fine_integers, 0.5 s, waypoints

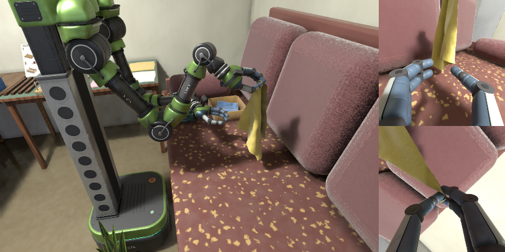R 673 -291 1116, 95 10 -31, 15 73 67, 0, tips 0 -4 146, 12 5 148, -12 3 147. L 571 -172 895, 75 -66 -11, -66 -75 0, 34, tips 0 26 145, 12 -25 147, -12 -25 146. Base. Camera 322 -1043 1454, 9 83 -55, 99 -14 -5
67297,-29112,111554,6467,18217,6016,0,0,-376,14601,1152,544,14839,-1151,333,14742,57136,-17200,89481,19124,-7234,17104,3389,0,2602,14524,1152,-2498,14655,-1152,-2496,14648,0,0,0

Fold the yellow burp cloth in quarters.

67295,-29102,111563,6470,18214,6015,0,0,1026,13939,1152,-838,14179,-1151,-804,14206,59392,-19994,89442,19645,-6588,17544,3411,0,2608,14520,1152,-2549,14650,-1151,-2506,14642,7,1,1
